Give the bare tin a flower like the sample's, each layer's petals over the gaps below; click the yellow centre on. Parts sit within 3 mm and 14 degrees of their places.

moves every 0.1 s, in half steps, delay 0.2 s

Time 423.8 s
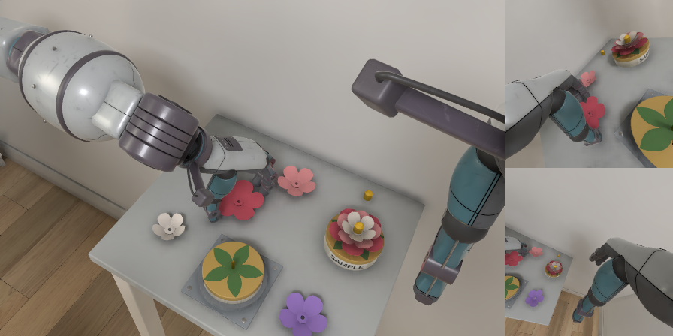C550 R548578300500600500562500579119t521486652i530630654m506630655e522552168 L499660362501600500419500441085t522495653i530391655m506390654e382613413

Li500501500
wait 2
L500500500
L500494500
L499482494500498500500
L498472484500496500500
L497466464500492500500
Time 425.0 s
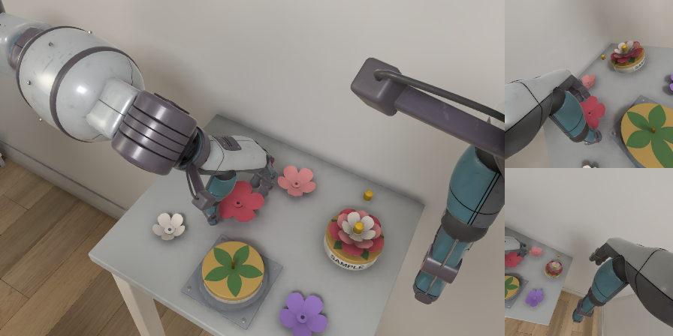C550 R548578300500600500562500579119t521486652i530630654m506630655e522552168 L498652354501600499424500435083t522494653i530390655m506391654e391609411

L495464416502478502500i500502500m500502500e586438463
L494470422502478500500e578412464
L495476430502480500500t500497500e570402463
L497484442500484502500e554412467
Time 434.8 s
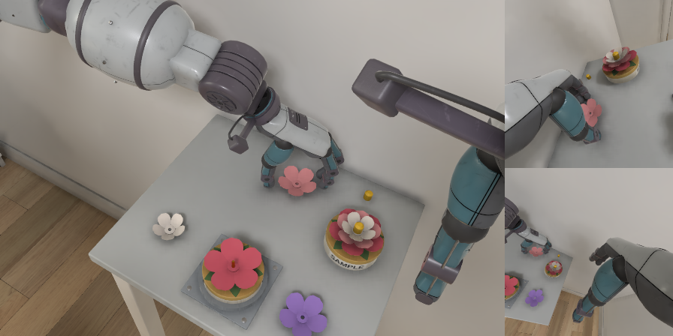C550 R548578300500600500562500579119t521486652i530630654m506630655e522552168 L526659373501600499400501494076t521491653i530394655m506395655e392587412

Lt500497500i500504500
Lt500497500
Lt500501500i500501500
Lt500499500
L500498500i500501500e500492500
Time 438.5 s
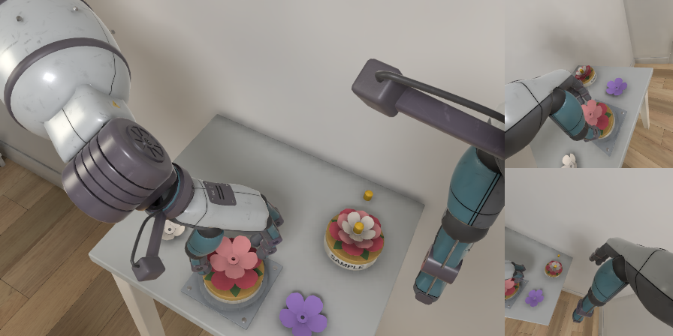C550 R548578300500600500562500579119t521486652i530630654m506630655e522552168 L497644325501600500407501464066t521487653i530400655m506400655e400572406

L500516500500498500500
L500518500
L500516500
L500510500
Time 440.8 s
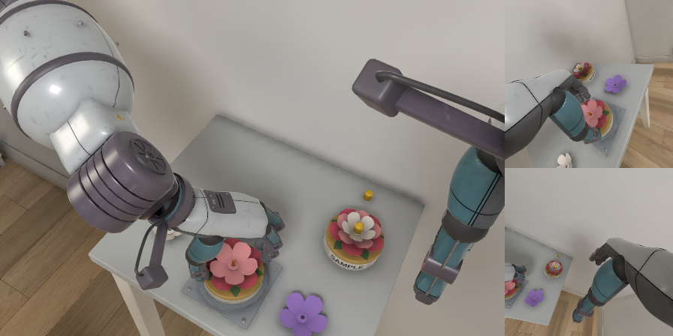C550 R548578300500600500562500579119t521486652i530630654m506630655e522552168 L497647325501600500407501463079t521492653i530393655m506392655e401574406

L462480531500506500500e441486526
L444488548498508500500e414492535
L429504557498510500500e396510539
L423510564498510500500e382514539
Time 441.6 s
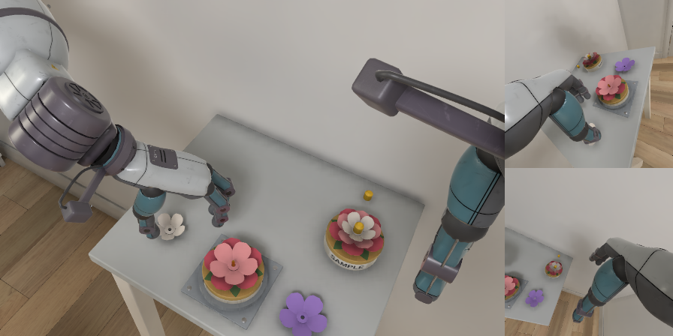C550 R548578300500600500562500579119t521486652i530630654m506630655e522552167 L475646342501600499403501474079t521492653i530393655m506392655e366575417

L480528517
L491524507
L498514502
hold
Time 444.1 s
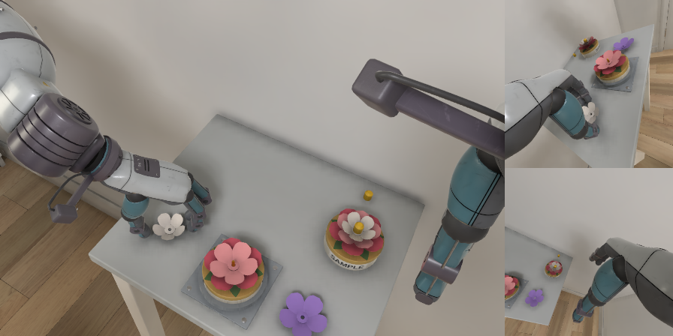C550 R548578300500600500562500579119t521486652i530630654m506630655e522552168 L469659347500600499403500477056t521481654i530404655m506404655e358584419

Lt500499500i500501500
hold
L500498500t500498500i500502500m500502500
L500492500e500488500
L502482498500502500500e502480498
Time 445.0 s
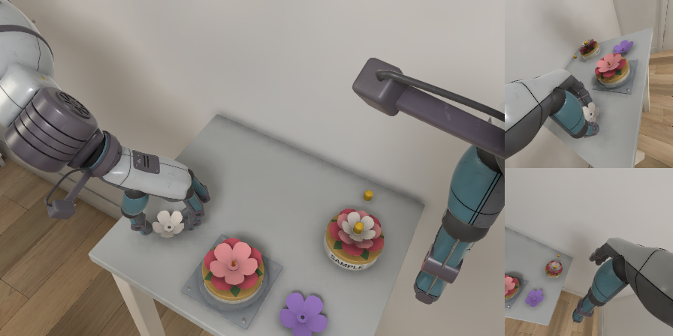C550 R548578300500600500562500579119t521486652i530630654m506630655e522552168 L470654347500600499403500478050t521478653i530408655m506409655e359579419

Re500498502 L554450453500530500500t500498500e555462487
L562458448500532500500e563474486
L564466446498534498500e564480484
L560478450498532498500e562486484
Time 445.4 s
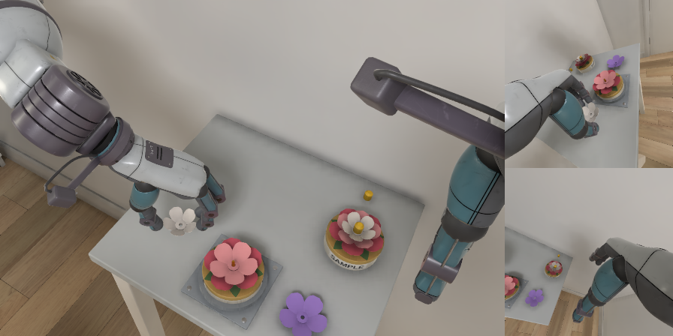C550 R548578300500600500562500579119t521486652i530630654m506630655e522552168 L479644339500600500400500495049t521478653i530408655m506409655e370572416

L555486455498528498500e557494485
L546492462500524498500m500501499e549498488
L536500469500520498500
L526506479500514500500
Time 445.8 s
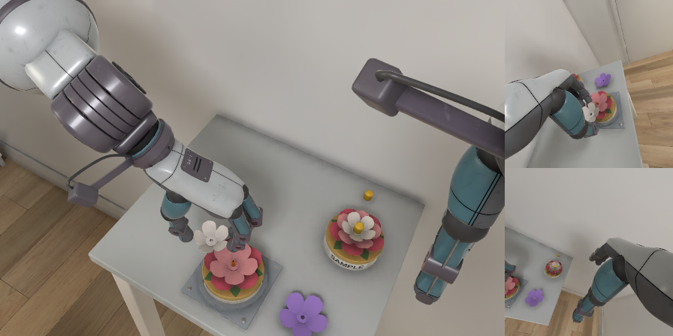C550 R548578300500600500562500579119t521486652i530630654m506630655e522552168 L491640329500600499401500516049t521478653i530408655m506409655e382570413

L516510486498508500500
L509510493498506498500
L504508498
L502506500
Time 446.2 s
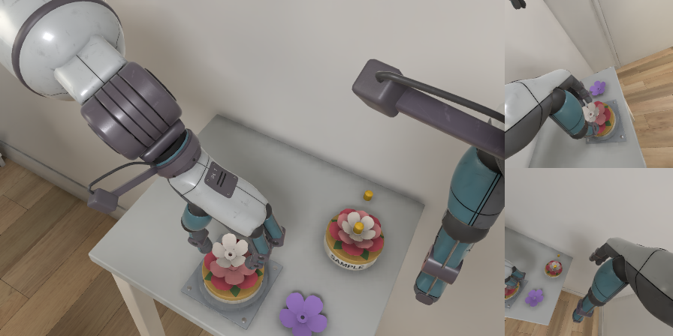C550 R548578300500600500562500579119t521486652i530630654m506630655e522552168 L496641325500600499403501525049t521478653i530408655m506409654e387571412

hold
hold
hold
hold
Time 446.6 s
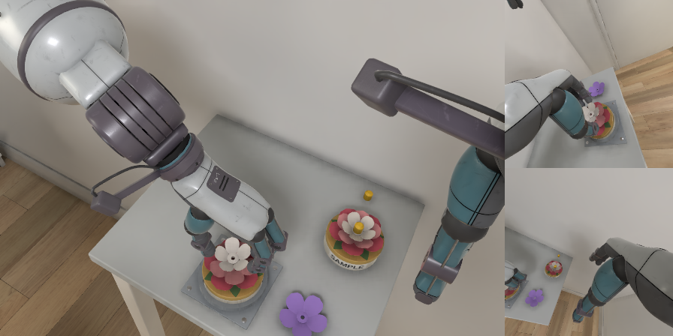C550 R548578300500600500562500579119t521486652i530630654m506630655e522552168 L497642325501600498404501526049t521478653i530408655m506409654e387572412

hold
L500502502
L500506502
L498510502
L500512500
L500512500
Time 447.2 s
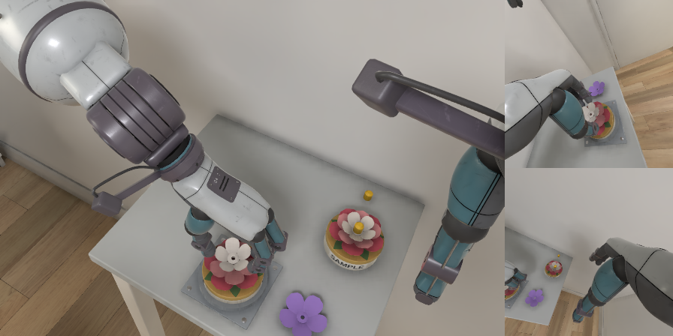C550 R548578300500600500562500579119t521486652i530630654m506630655e522552168 L496643325501600498404501526049t521478653i530408655m506409654e387573412

L500514500
L500510500
L500506500
L500502500
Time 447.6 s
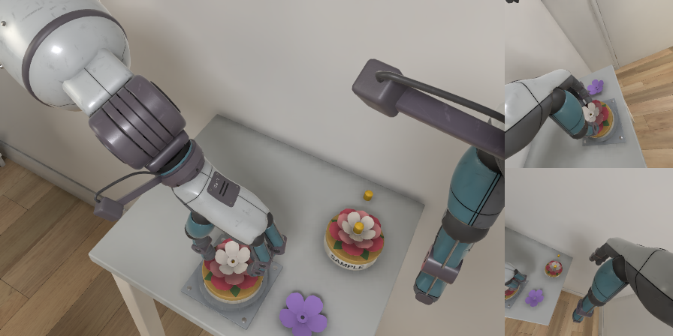C550 R548578300500600500562500579119t521486652i530630654m506630655e522552168 L496646325501600498404501526049t521478653i530408655m506409654e387575412

hold
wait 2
Lt500499500
Lt500501500i500499500m500499500
hold
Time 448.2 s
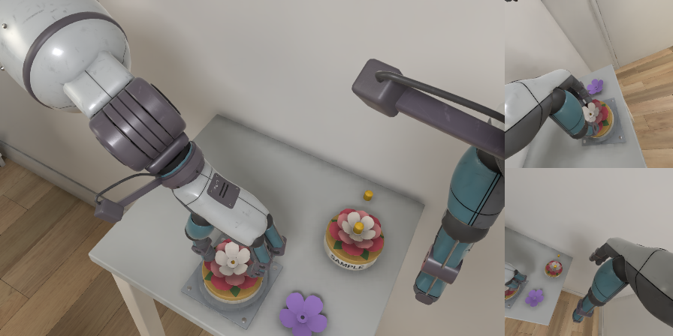C550 R548578300500600500562500579119t521486652i530630654m506630655e522552168 L496646325501600498404501526049t521478653i530408655m506409654e387575412

Lt500501500i500498500m500498500
Lt500502500
Lt500504500i500497500m500497500
Lt500505500i500494500m500494500
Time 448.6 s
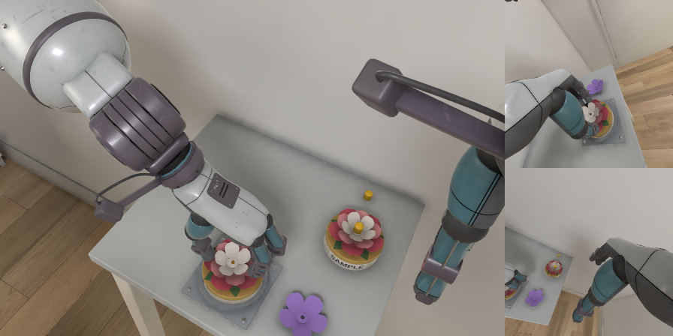C550 R548578300500600500562500579119t521486652i530630654m506630655e522552168 L496646325501600498404501526052t521479653i530406655m506407654e387575412

Lt500503500m500494500
hold
hold
hold
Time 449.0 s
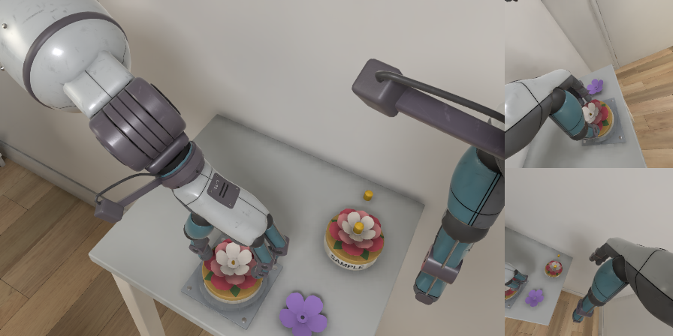C550 R548578300500600500562500579119t521486652i530630654m506630655e522552168 L496646325501600498404501526062t521483653i530401655m505401654e387575412

L500498500
L500492500
L500482500e499480496
L500472500
L500466500
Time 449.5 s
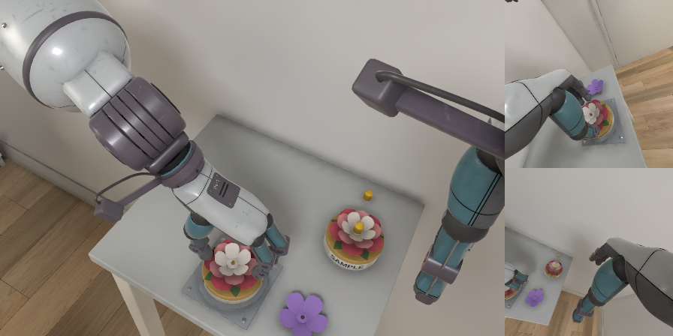C550 R548578300500600500562500579119t521486652i530630654m506630655e522552168 L496645325501600498404501526062t521483653i530401655m505401654e387574412

L500474500
L500482500
L500492500
hold
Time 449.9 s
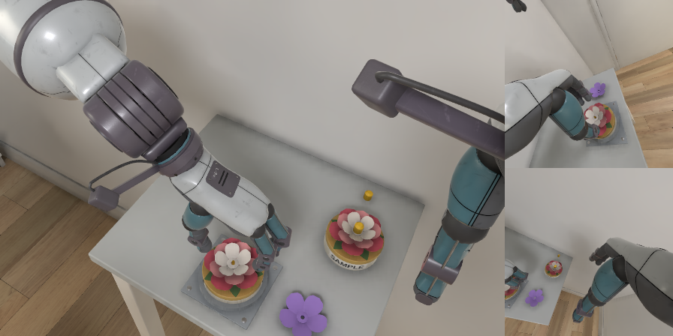C550 R548578300500600500562500579119t521486652i530630654m506630655e522552168 L496639325501600498404502526062t521483653i530401655m505401654e386570412

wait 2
Lt500503501i499496501m500505498
Lt500512501i497486501m501521487
Lt500522500i494480500m502538465
Lt500525498i493475497m503538449
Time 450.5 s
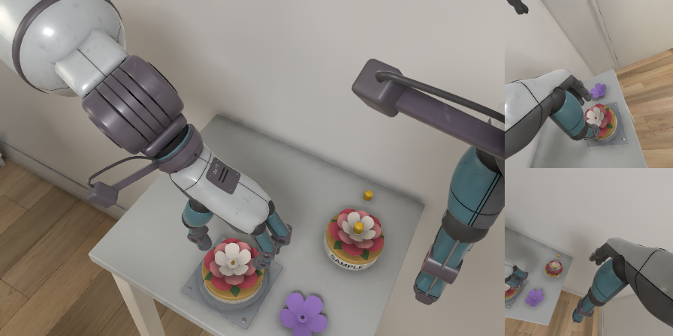C550 R548578300500600500562500579119t521486652i530630654m506630655e522552168 L496638325501600498404501526064t521485654i529398655m506404653e386570412

Lt501520498m502521456
Lt500511498m501507474
Lm500502490
Lm500501496
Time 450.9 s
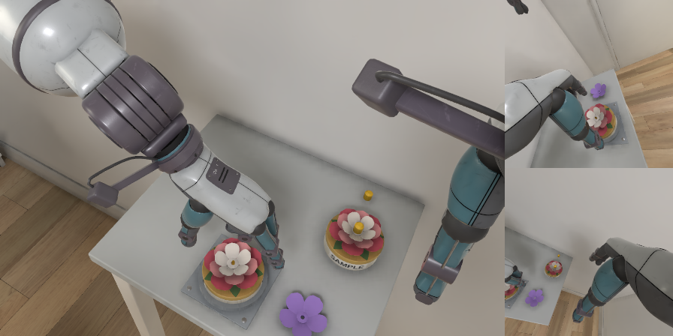C550 R548578300500600500562500579119t521486652i530630654m506630655e522552168 L496638325501600498404501526083t521512652i522371653m508444600e386570412

Lt500493502i500502501
L500492500t500490502i499505502
L502484500t500487501i499508502m500500499
L511478507502500500500t500488500i500510501
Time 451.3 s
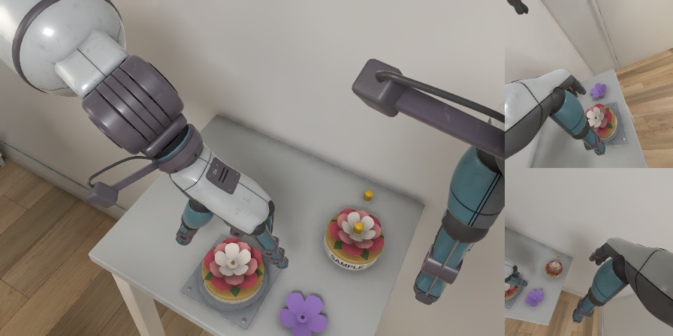C550 R548578300500600500562500579119t521486652i530630654m506630655e522552168 L496638325501600498404501526082t521511653i522372653m508446594e386570412

L526480517504500499500t500490499i500509500
L546490530506500499500t500491500i500508499e519486490
L566502542506500499500t500491500i500507499e530494486
L579512550508498499500t500491496i500509500e538502485
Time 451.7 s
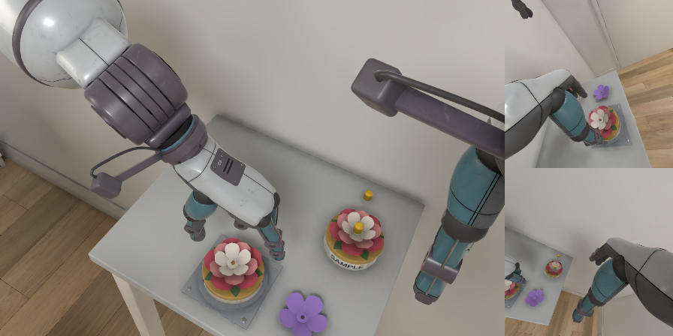C550 R548578300500600500562500579119t521486652i530630654m506630655e522552168 L500634328501600500404501526060t521496653i521385655m508446593e388567410

L585514554510498499500t501489489i500510496e542510485
L588518555510500497500t502490485i501511491e546510482
L588524555510500497500t502493487i502510486
L588524557512500497500t502494489i503509484
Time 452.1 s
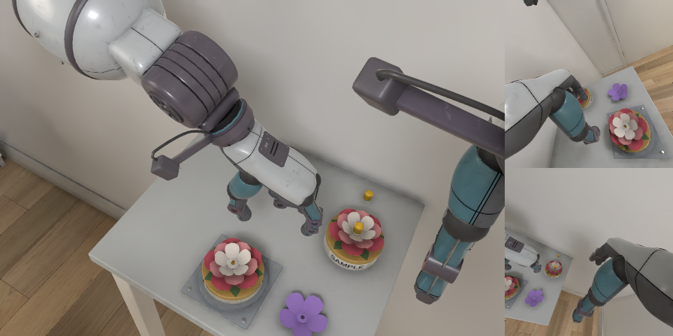C550 R548578300500600500562500579119t521486652i530630654m506630655e522552168 L516636338501600506403500526041t522483647i521397653m508446593e397569407

L588526557512498497500t501493494i502509489
L588528555512498497500t500492497i502509495e549522476
L586530556510500497500t500492499i501509499e549520474
L583534554510500497500t500493500i501505500e551524471
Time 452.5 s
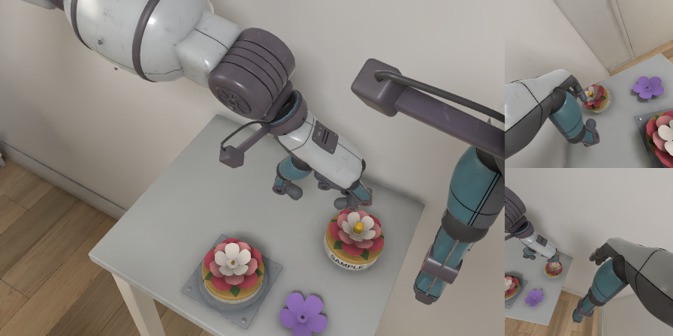C550 R548578300500600500562500579119t521486652i530630654m506630655e522552168 L534642351502599513403499525026t524474634i525410635m508446593e408573402

L579540552510500497500t500503501i500502499e549532472
L570540545509500495500t501496498i502509497m500500497e547530472
L559540539509498495500t500502499i500501500m501500500
L544540527t500497499m500500501
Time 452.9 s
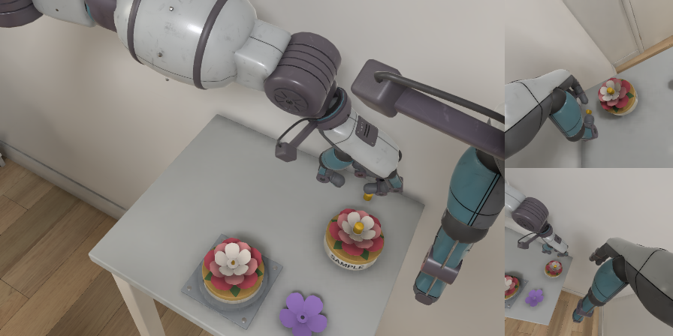C550 R548578300500600500562500579119t521486652i530630654m506630655e522552168 L551649362503598518403498526018t524470634i526416635m508446593e418579396

L531536518504500498500t500495499i500502500m500501500
L515526510t500498501i500498501m500500501
L504518503
L500508500502500500500i499497501
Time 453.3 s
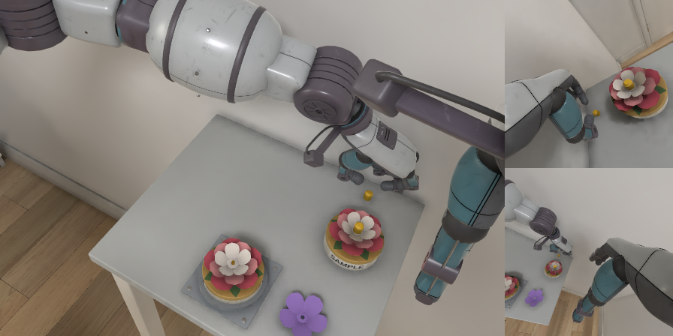C550 R548578300500600500562500579119t521486652i530630654m506630655e522552168 L559656368504598522403499525012t525465632i526420634m508446592e423584393

L500504500502500500500
hold
hold
hold
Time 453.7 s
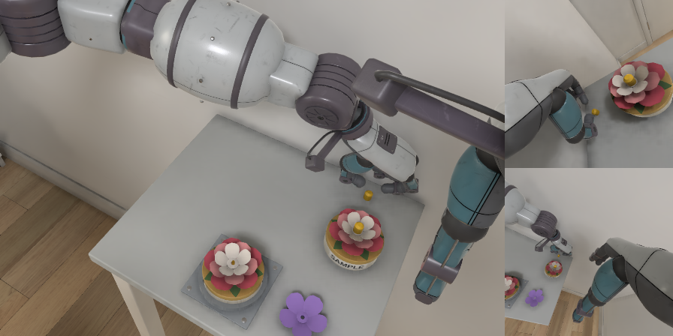C550 R548578300500600500562500579119t521486652i530630654m506630655e522552168 L559658368505597523403499525014t524466634i526417635m509446593e424585393

L500514500
L500528498e504508498
L500534498
L500524500
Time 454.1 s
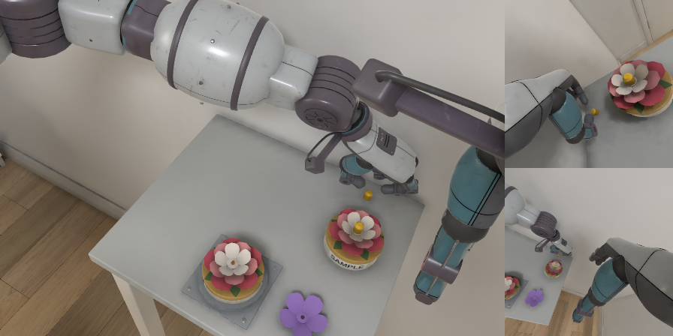C550 R548578300500600500562500579119t521486652i530630654m506630655e522552168 L559661368504597523403499525014t524466634i526417635m509446593e424586393

L498514500
L500504500
hold
hold
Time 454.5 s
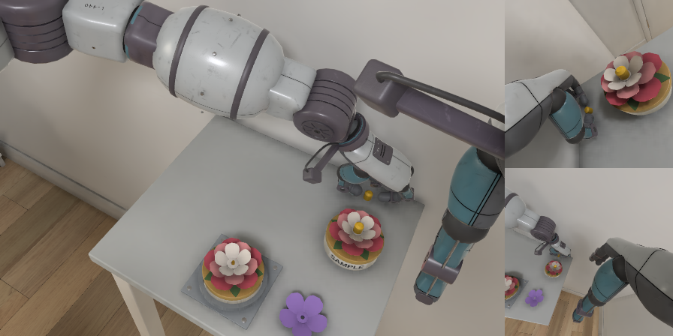C550 R548578300500600500562500579119t521486652i530630654m506630655e522552168 L559664368505597523403499525014t524466634i526417635m509446593e424588393

hold
Lt500498500i500502500
Lt500495500i501505500
hold
Li501505500
Li501505500
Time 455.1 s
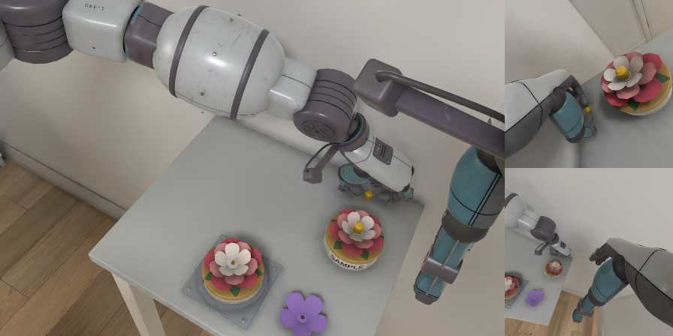C550 R548578300500600500562500579119t521486652i530630654m506630655e522552168 L559664368505597523403499525008t524462634i526421635m509446593e424588393

Li500505500
Lt499499500i500505500
Lt499497500i500505500
Lt500496500i501505500
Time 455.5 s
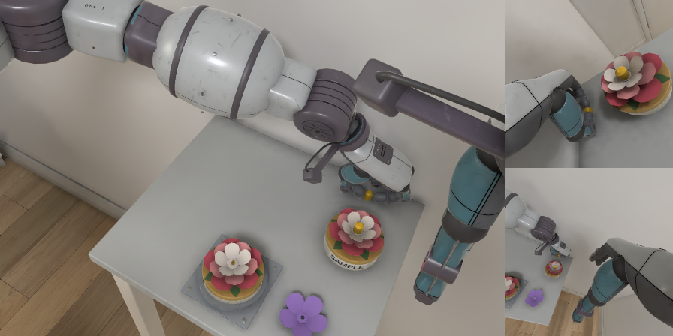C550 R548578300500600500562500579119t521486652i530630654m506630655e522552168 L559664368505597523403499525004t524461634i527427636m509446593e424588393

Lt500499499i500501499m500500499
Lm500500497
L500496500
L498488500t501499499m500500497
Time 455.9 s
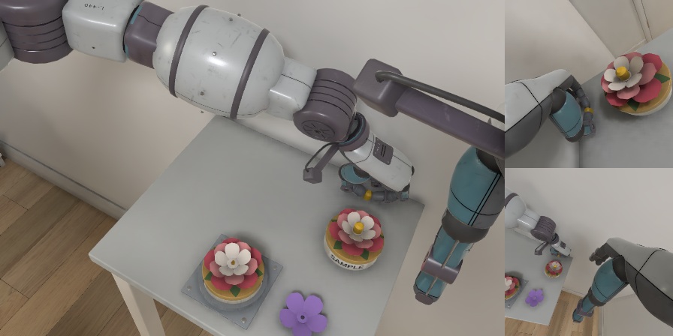C550 R548578300500600500562500579119t521486652i530630654m506630655e522552168 L559664368505597523403499525003t524460634i527428635m509446592e424588393

L494476497502498500500t501498499i500502499m500500498
L487468492500496500500
L473460481500492500500
L456458471500486500500e474452515
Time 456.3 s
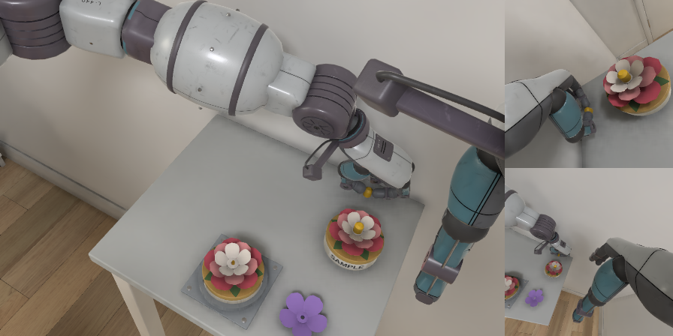C550 R548578300500600500562500579119t521486652i530630654m506630655e522552168 L558660367504597523403499524003t524460633i527429635m509446589e423585394

L436456460500480500500e466442518
L423460451500478500500e462444519
L417466446500476500500e468450514
L415472446500474502500e469456512
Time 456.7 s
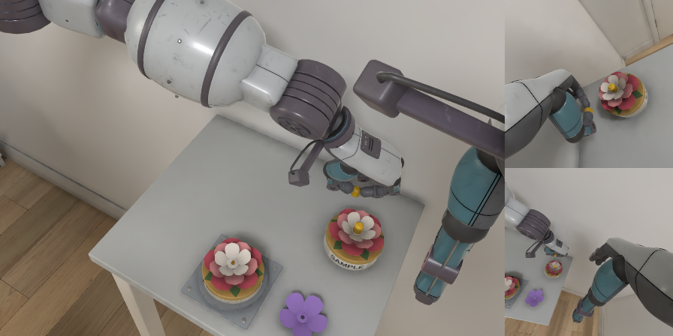C550 R548578300500600500562500579119t521486652i530630654m506630655e522552168 L546651359502597524401500511003t524460633i527429635m509446589e416574397

L415476446498474502500e477464507
L414478444498474502500e482462502
L414484442498474502500e486464500
L414484444500472502500
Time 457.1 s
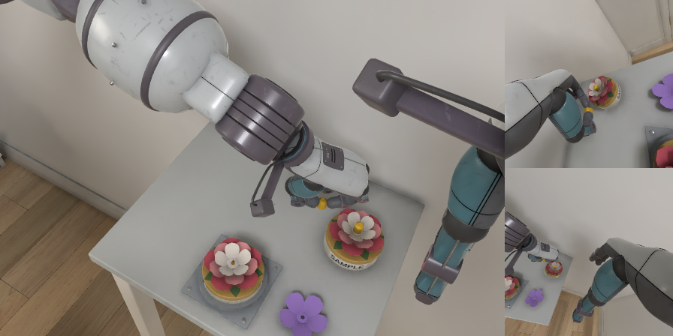C550 R548578300500600500562500579119t521486652i530630654m506630655e522552168 L528646348498597523400500493003t524460633i527429635m509446589e411566399

L415490446500472502500
L417494446500474502500e505478489
L423500451501478504500e507478489
L432502456501480504500e512484486
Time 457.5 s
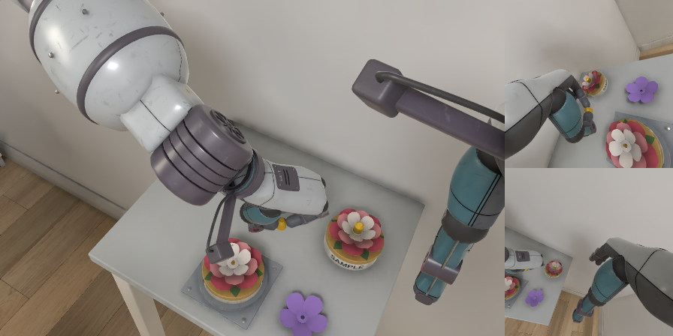C550 R548578300500600500562500579119t521486652i530630654m506630655e522552168 L511643336495597522403501474003t524460633i527429635m509446589e409561399

L445508465501482504500e515492488
L458512471500486502500e513494490
L473516481500492502500
L485514490500496502500
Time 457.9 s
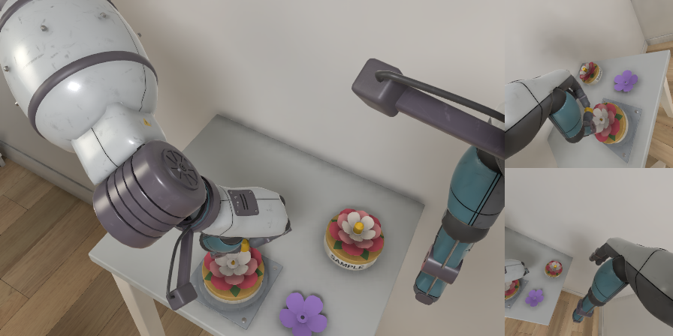C550 R548578300500600500562500579119t521486652i530630654m506630655e522552168 L499644329491597521407500462003t524460633i527429635m509446589e411559397

L493510495
L498508498498498502500
hold
hold
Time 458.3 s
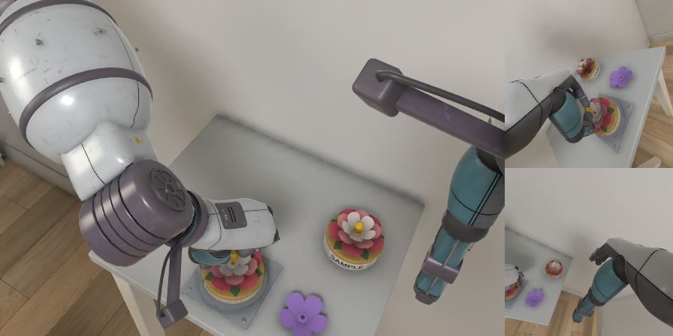C550 R548578300500600500562500579119t521486652i530630654m506630655e522552168 L497647327490597521408499460003t524460633i527429635m509446589e412560396

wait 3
L500504498
L500506498
hold
L500502500
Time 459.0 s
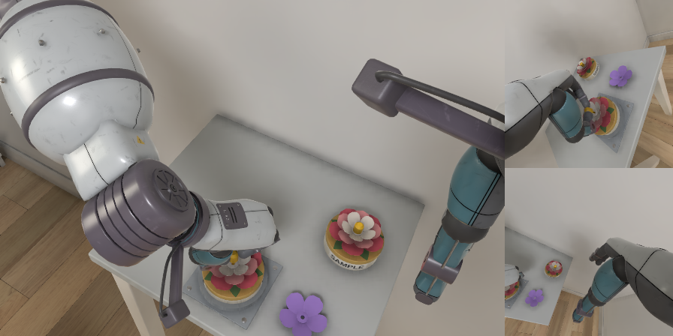C550 R548578300500600500562500579119t521486652i530630654m506630655e522552168 L497647327489597521408498460003t524460633i527429635m509446589e413560396

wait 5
L500502502
hold
L498504502
L498506500
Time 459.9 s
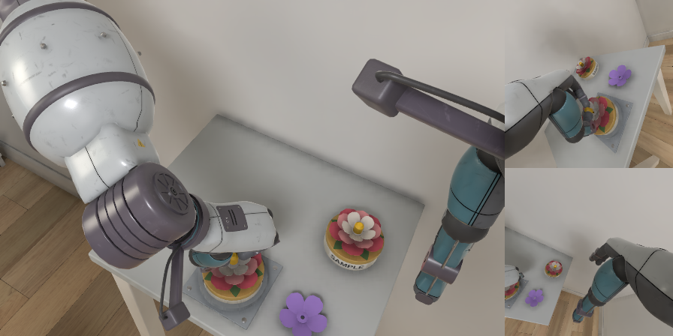C550 R548578300500600500562500579119t521486652i530630654m506630655e522552168 L497648327489597521408498460003t524460633i527429635m509446589e413561396

L500508500
L500508500
hold
hold
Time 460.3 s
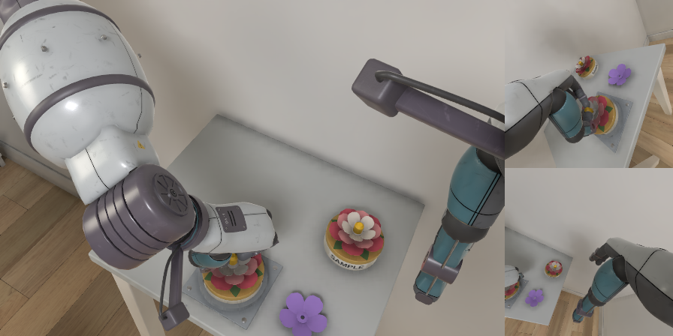C550 R548578300500600500562500579119t521486652i530630654m506630655e522552168 L497649327489597521408498460003t524460633i527429635m509446589e413562396

hold
hold
hold
Lt500499500i500501500
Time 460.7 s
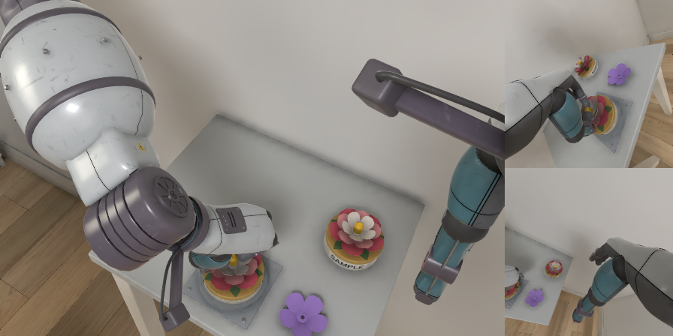C550 R548578300500600500562500579119t521486652i530630654m506630655e522552168 L496649327489597521408498460003t524460633i527429635m509446589e413562396

Lt501500500i500501500
Lt500501500i500499500
hold
Lt500502500i500498500
Li500498500
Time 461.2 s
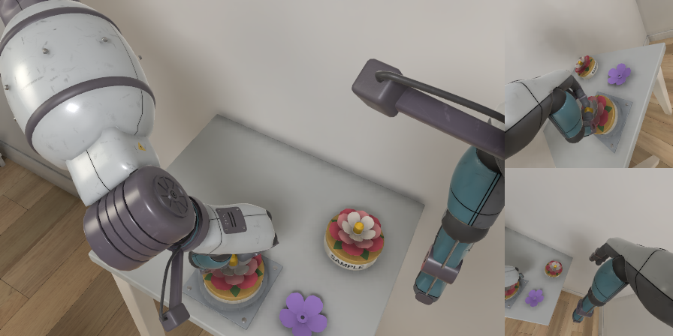C550 R548578300500600500562500579119t521486652i530630654m506630655e522552168 L496649327489597521408499460004t524461633i527428635m509446589e413562396

Lt500503500i499497500
Lt500503500i499496500
Lt500503500
Lt500503500
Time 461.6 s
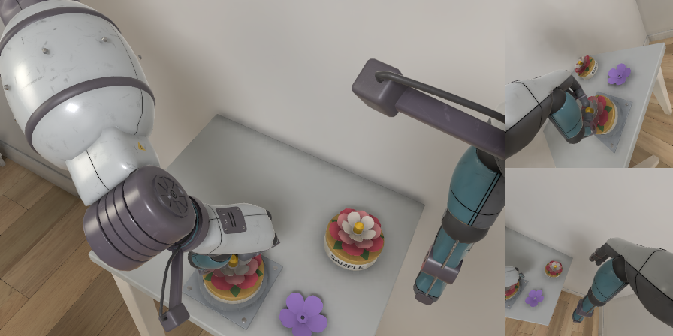C550 R548578300500600500562500579119t521486652i530630654m506630655e522552168 L496649327489597521408499460007t524463633i527426635m509446589e413562396

L500496500494500497500
L500484502483500492500t500498501i500497501m500500504
L499480504474500487500t500498500i500501500e447520539
L499486504470500486500t501494498i501505498m499500500
